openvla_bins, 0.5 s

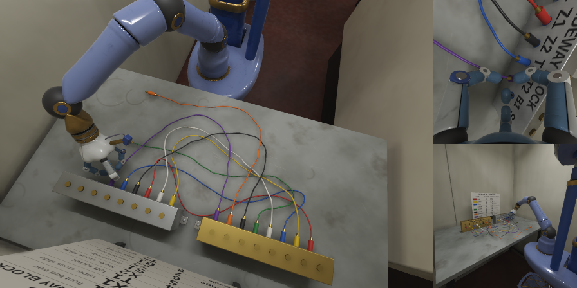R -317 91 618, 14 74 66, -38 65 -66, 25, tips 0 -15 132, 19 13 128, -19 14 128. Base. Camera 676, 2 -35 -94

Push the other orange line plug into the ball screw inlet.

136 86 108 129 133 154 43 128 128 128 126 127 129 130 125 130 128 128 128
